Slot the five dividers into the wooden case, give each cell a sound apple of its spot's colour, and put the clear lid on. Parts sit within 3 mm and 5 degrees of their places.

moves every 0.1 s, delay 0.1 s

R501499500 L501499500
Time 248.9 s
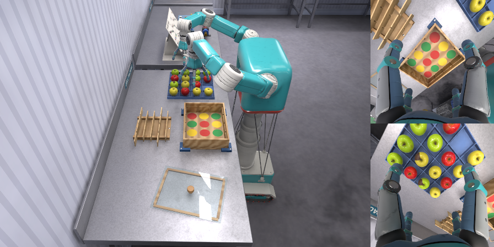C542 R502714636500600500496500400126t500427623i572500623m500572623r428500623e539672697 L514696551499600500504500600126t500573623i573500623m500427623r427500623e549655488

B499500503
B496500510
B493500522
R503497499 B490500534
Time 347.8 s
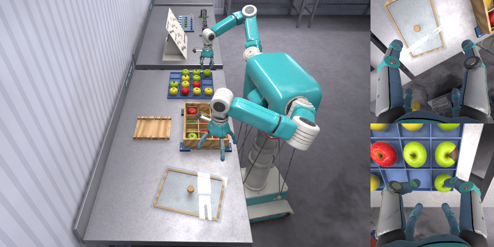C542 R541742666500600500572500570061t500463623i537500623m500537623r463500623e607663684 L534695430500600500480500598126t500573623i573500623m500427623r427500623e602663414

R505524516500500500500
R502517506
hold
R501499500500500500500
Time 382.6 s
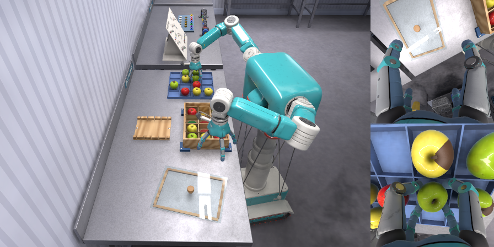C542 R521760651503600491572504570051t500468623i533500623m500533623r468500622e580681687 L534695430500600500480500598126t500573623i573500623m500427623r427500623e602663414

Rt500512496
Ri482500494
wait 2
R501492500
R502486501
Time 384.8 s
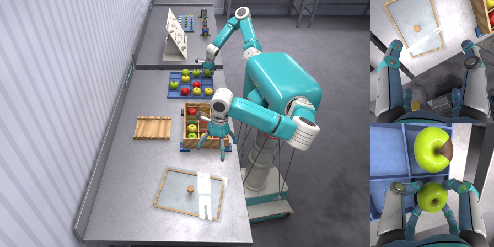C542 R542760669490595529572487568050t500469623i532500622m500532622r468500622e597666685 L534695430500600500480500598126t500573623i573500623m500427623r427500623e602663414

Rt500509497i486499496m500486496r513499496
Rt500503499i495500499m500495499r505500499
Rt500499500i501500500m500501500r499500500
Rt500498500i502500500m500502500r498500500
Rt500497500i503500500m500503500r497500500
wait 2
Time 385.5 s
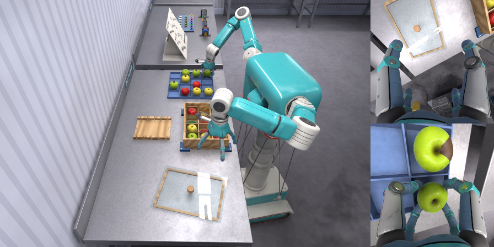C542 R542760669490595529572487568056t500466623i535500623m500535623r465500623e597666685 L534695430500600500480500598126t500573623i573500623m500427623r427500623e602663414

hold
R500497499t500499500
R502485496i501500500m500501500r499500500
R503473493t500499500
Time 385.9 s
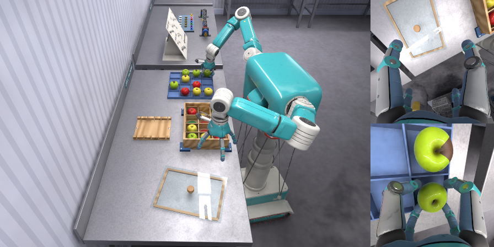C542 R542759669490595529572487568058t500464623i536500623m500536623r464500623e597666685 L534695430500600500480500598126t500573623i573500623m500427623r427500623e602663414

R503467495496500498500
R501467500491499496500t500499500
R499470505486499495500
R497473508484499495500
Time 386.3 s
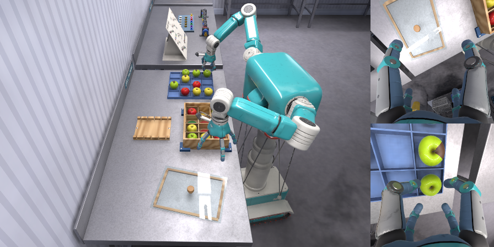C542 R543744668495598518571491570060t500463623i536500623m500536623r464500623e606660682 L534695430500600500480500598126t500573623i573500623m500427623r427500623e602663414

R497478508485499496500
R499483506488499497500
R500490503493499498500
hold
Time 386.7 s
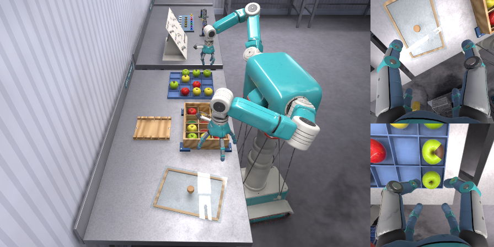C542 R542737670500600500570500571060t500463623i537500623m500537623r464500623e609659682 L534695430500600500480500598126t500573623i573500623m500427623r427500623e602663414

hold
hold
hold
R500511499500501500500
R500522498500502500500
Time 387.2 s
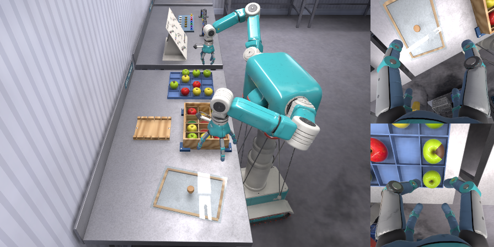C542 R542739669500600500571500571060t500463623i537500623m500537623r464500623e609660682 L534695430500600500480500598126t500573623i573500623m500427623r427500623e602663414

R500526498
R500524500
R501515500
hold
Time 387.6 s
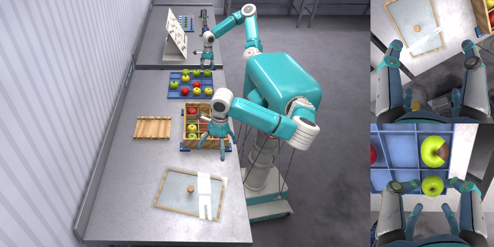C542 R542749669500600500571500570060t500463623i537500623m500537623r464500623e605661683 L534695430500600500480500598126t500573623i573500623m500427623r427500623e602663414

hold
hold
R501507500501500500500
R501515501
R501518501
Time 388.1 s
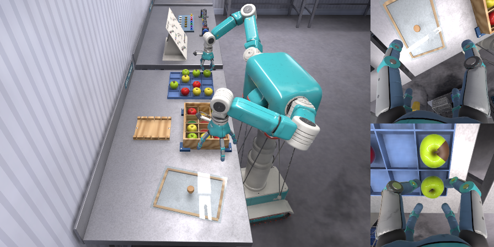C542 R542751669500600500571500570060t500463623i537500623m500537623r464500623e604662684 L534695430500600500480500598126t500573623i573500623m500427623r427500623e602663414

R501515501501500500500
R501510500
R501505500
hold
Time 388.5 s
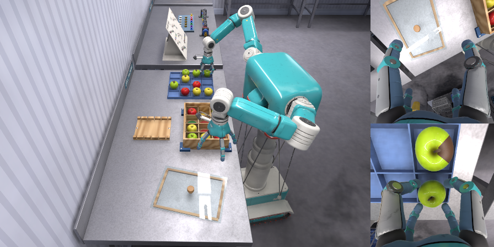C542 R542758669500600501571499570060t500463623i537500623m500537623r464500623e601664685 L534695430500600500480500598126t500573623i573500623m500427623r427500623e602663414

hold
Rt500503500i496500500m500496500r503500500
Rt500508500i493500500m500493500r507500500
Rt500504499i494500499m500494499r506500499
Rt500509498i486500497m500486497r514500497
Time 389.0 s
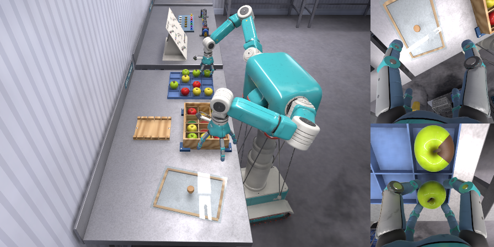C542 R542758669500600502571499570055t500466623i534500623m500534623r466500623e600664685 L534695430500600500480500598126t500573623i573500623m500427623r427500623e602663414

Rt500513496i480500493m500479493r521500493
Rt500514496i480500493m500480493r521500493
R501497500
R501486500
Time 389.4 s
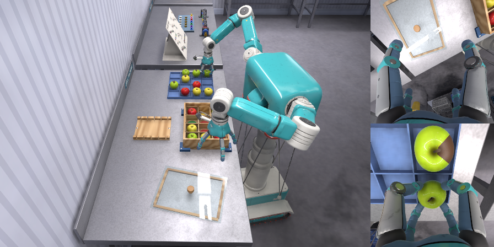C542 R542758669500600502571499570047t500469622i530500622m500530622r469500622e601664685 L534695430500600500480500598126t500573623i573500623m500427623r427500623e602663414

R500473499e513495498
R500459496
R500451491
R497457476
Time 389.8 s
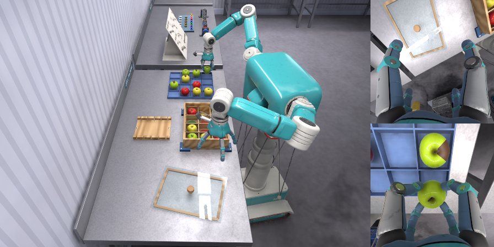C542 R542748669500600502571499570047t500470622i530500622m500530622r469500622e605662684 L534695430500600500480500598126t500573623i573500623m500427623r427500623e602663414

R494469461499500499500
R492483451
R491494447
R491498446500500499500
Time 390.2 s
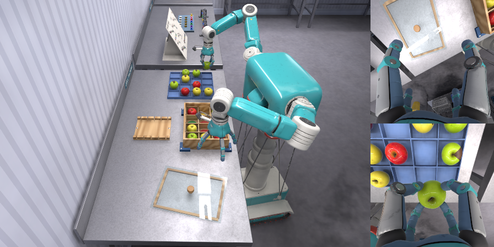C542 R540734653501600501571499570047t500470622i530500622m500530622r469500622e602663684 L534695430500600499480500598126t500573623i573500623m500427623r427500623e602663414

R492499445
R493499445
R495499445499501499500
R497499445e439529480
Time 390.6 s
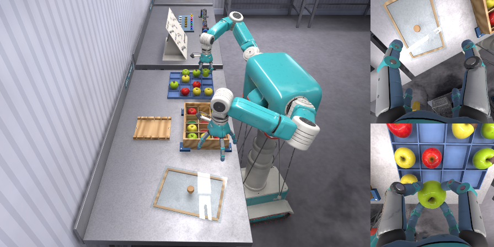C542 R536734629501600502571498570047t500470622i530500622m500530622r469500622e580676685 L534695430500600499480500598126t500573623i573500623m500427623r427500623e602663414

R499499444e440524471
R502499444499500499500
R504499445
R506499445
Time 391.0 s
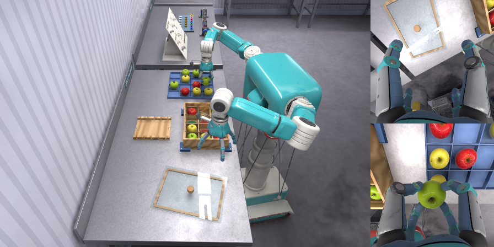C542 R535734605502600501571498570047t500470622i530500622m500530622r469500622e554688674 L534695430500600499480500598126t500573623i573500623m500427623r427500623e602663414

R507499445
R508499445500500499500
R510499445
R510498445499500499500
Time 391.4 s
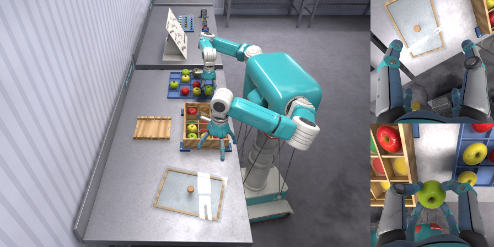C542 R538734581503600501571497570047t500470622i530500622m500530622r469500622e535693652 L534695430500600499480500598126t500573623i573500623m500427623r427500623e602663414

R510498446
R510499446i482499494m499481493r520499493
R509499446i482499494m499481493r520499493
R509498445i482499494m499481493r520499493
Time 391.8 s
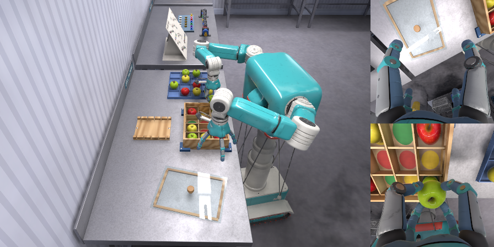C542 R542734557504600501571497570047t500470622i530500622m500530622r469500622e527693626 L534695430500600499480500598126t500573623i573500623m500427623r427500623e602663414

R509499446499500499500i482499494m498481493r520499493
R509502446i482499494m498481493r520499493
R509507450i482499494m498481493r520499493
R507517464i482499493m498481493r520499493
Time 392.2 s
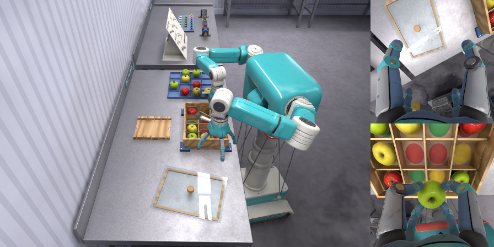C542 R546735530505600500571496570047t500470622i530500622m500530622r469500622e527693597 L534695430500600499480500598126t500573623i573500623m500427623r427500623e602663414

R504524480500500500500i482499493m498481493r520499493
R501517493i482499493m498481493r520499493
Ri483499493m498481493r520499493
Ri483499493m498481493r520499493
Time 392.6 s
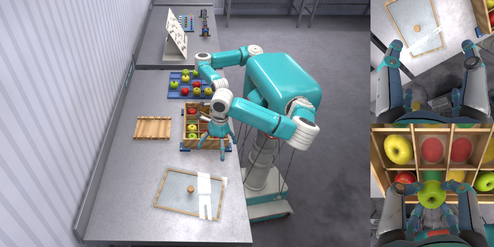C542 R547743522505600501571496570047t500470622i529500622m500530622r469500622e529696592 L534695430500600500480500598126t500573623i573500623m500427623r427500623e602663414

Ri483499494m498481493r520499493
R501498500i483499494m498481493r520499493
Ri483499494m498481493r520499493
R501504500i483499494m498481493r520499493
R501515500501499500500i483499494m498481493r520499493
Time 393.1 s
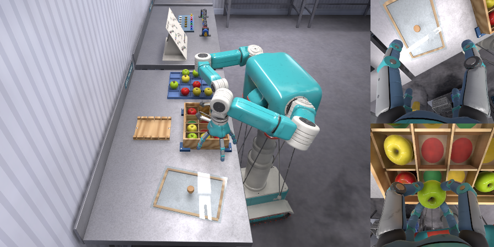C542 R547743522505600500571496570047t500470622i529500622m500530622r469500622e529696592 L534695430500600500480500598126t500573623i573500623m500427623r427500623e602663414

R501523500i483499494m498481493r520499493
R501523500i483499494m497481493r520499493
R501519501i483499494m497481493r520499493
R501512501i483499494m497481493r521499493
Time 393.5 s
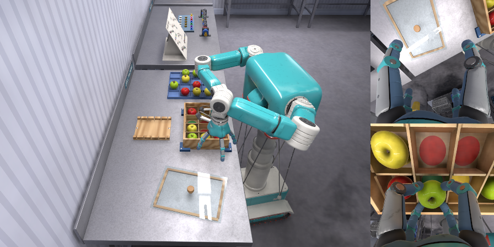C542 R548752522505600501571495571047t500470622i529500622m500530622r469500622e529701592 L534695430500600500480500598126t500573623i573500623m500427623r427500623e602663414

R500506500i483499494m497481493r521499493
Ri483499494m497481493r520499493
R501498500i483499494m497481493r521499493
Ri483499494m497481493r521499493
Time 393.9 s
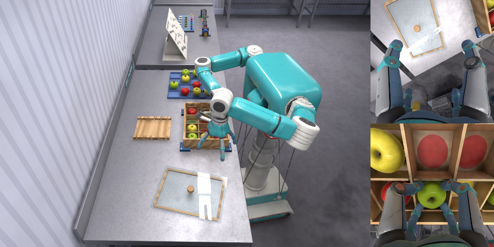C542 R547756522505600501571495571047t500470622i529500622m500530622r469500622e529703592 L534695430500600500480500598126t500573623i573500623m500427623r427500623e602663414

Ri483499494m497481493r521499493
Ri483499494m497481493r521499492
R501499501i483498494m497481493r521498492
R501501501i483498494m497482493r521498492
R500504501t500509497i487499496m497486495r516499495
Rt500503499i495500499m499495499r506500499
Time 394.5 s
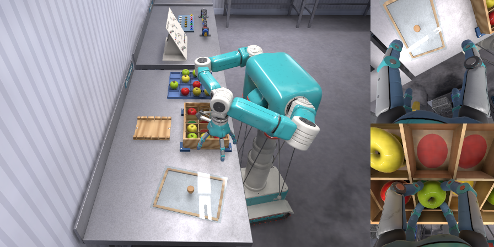C542 R548756522505600501571496571047t500470622i529500622m500530622r469500623e529703592 L534695430500600500480500598126t500573623i573500623m500427623r427500623e602663414

R501500500t500499500i501500500m500501500r499500500
R501498500t500498500i502500500m500502500r498500500
R501495500
R500487500
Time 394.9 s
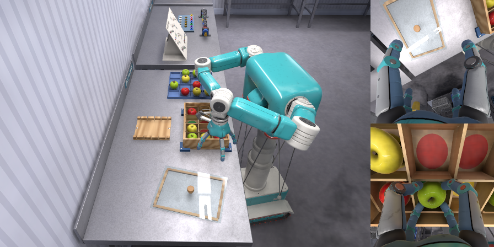C542 R548757522505600501571496571051t500468623i531500623m500532623r467500623e529704592 L534695430500600500480500598126t500573623i573500623m500427623r427500623e602663414

R500478501
R499470504i501500500m500501500
R498466510t500496500i505500500m500504500r497500500
R493471527m500505500
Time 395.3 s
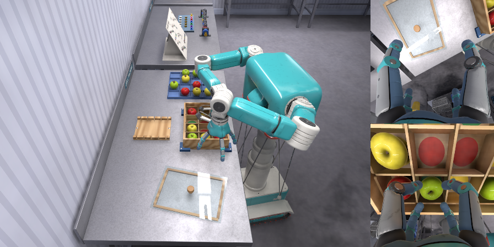C542 R547747523505600501571496570052t500467622i532500623m500533623r466500623e528697594 L534695430500600500480500598126t500573623i573500623m500427623r427500623e602663414

R489481544500500501500
R486491553r498500500
R486496554
R486498554t500499501
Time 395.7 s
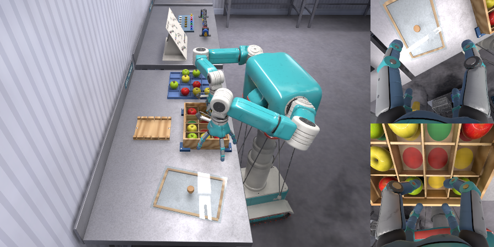C542 R542740539504600501571497570060t500464622i536500623m500537623r464500623e526695609 L534695430500600500480500598126t500573623i573500623m500427623r427500623e602663414

R485499555500500501500m500500501
R485499555
R485499555
R485499554
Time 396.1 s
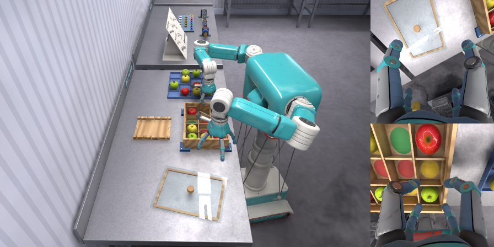C542 R534740566503600500571497570062t500463623i537500623m500537623r463500623e530695641 L534695430500600500480500598126t500573623i573500623m500427623r427500623e602663414

R485499554500500501500
R486499555
R486498555
R485498554501500501500
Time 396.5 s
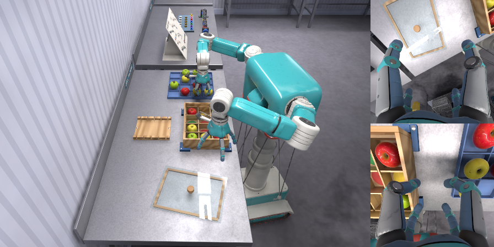C542 R528740587503600500571498570061t500463623i537500623m500537624r463500623e539694658 L534695430500600500480500598126t500573623i573500623m500427623r427500623e602663414

R485499554
R485499554500500501500
R485498555500500501500
R485498555
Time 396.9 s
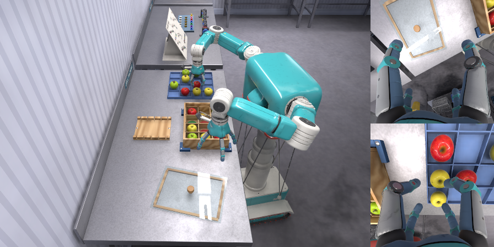C542 R521740611502600500571498570061t500463623i537500623m500537624r463500623e555690674 L534695430500600500480500598126t500573623i573500623m500427623r427500623e602663414

R485499554500500501500
R484499554
R485498555
R485498555501500501500
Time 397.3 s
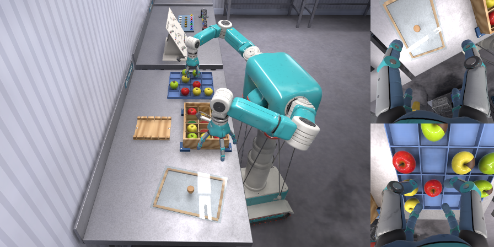C542 R514740635501600500571499570061t500463623i537500623m500537624r463500623e568685683 L534695430500600500480500598126t500573623i573500623m500427623r427500623e602663414

R485499554
R485503554500500501500
R486508551500500501500
R491518537
